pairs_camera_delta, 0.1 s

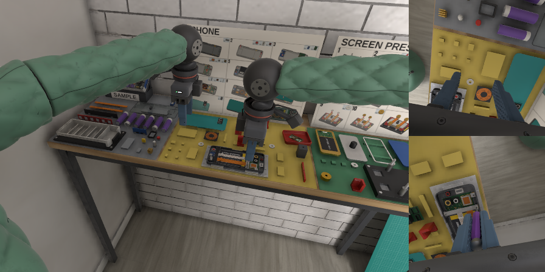R 120 46 627, -3 79 62, -23 60 -77, 13. L -55 -60 709, -3 79 61, 21 -60 77, 51. Camera 488, 3 -79 -62

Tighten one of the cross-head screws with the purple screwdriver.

R: position x=+0 y=-3 z=-3 rotation rx=+0.2 ry=-7.9 rz=-6.2 grip=-13 | L: position x=+0 y=+0 z=+0
